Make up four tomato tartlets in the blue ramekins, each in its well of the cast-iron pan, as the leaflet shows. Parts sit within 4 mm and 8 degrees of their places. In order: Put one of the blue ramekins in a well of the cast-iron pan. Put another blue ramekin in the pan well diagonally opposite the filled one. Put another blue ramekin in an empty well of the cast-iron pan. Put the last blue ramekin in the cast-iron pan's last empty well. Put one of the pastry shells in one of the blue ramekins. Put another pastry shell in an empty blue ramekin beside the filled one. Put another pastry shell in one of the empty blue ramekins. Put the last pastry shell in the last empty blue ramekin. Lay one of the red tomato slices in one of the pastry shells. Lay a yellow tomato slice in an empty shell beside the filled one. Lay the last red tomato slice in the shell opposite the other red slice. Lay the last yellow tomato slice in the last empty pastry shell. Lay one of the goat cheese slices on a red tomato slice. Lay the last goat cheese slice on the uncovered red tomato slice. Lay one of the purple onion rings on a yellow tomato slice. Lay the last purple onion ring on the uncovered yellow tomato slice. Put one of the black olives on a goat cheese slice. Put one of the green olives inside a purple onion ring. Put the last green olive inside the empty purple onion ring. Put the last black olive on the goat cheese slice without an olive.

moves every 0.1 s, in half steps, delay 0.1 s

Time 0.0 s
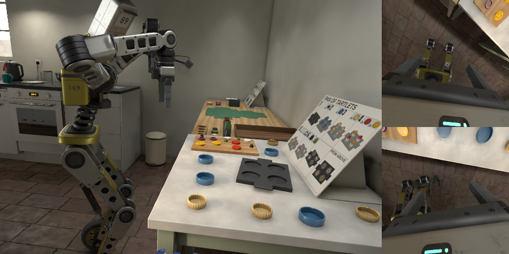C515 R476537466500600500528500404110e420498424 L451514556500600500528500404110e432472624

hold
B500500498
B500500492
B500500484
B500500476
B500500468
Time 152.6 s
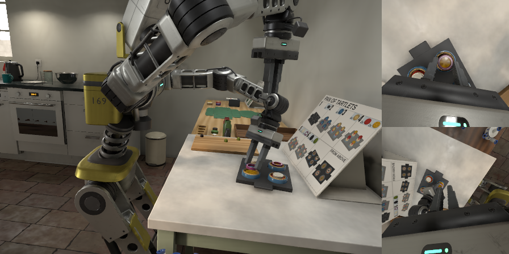C515 R551516407500600500410500456012e502481357 L553581437470594483451500587036e533514507

L501512503
L500508500
L500506500
hold
hold
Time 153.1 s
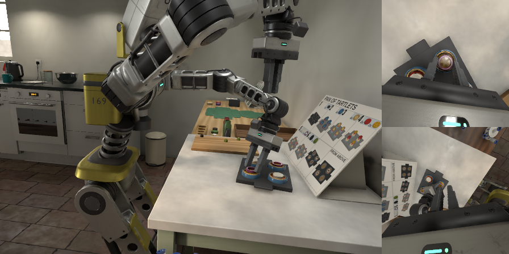C515 R551516407500600500410500456012e502481357 L554583437470594483451500587036e533516506

hold
L501500498500500500508
hold
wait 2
L500496500
L500488500
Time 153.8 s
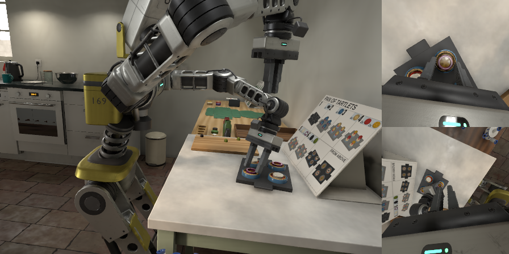C515 R551516407500600500410500456012e502481357 L554583437470594483451500587044e533516506

L501480510501496498500
L505478527502488497500
L512482545504482493487
L518490566505478492500
L519496578508476491500
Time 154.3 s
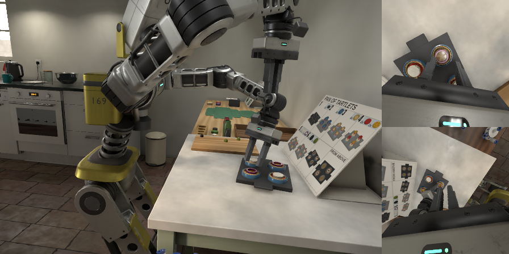C515 R551516407500600500410500456012e502481357 L555579442474595483444500583036e533511513

L520500584507474493500
L522500585507474493500
L521500587509474494500
L520500584510476492500e482476555
L520500584510476492500e480476551
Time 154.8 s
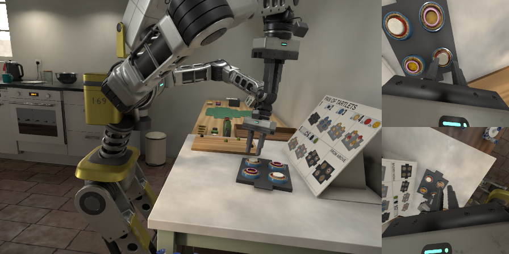C515 R551516407500600500410500456012e502481357 L560579465486598484426500567031e530505532

L522500585509476494500e479480548
L521500587510474495500e478484545
L521500587510474495500
L520502584510476495500
L521500582510476495500
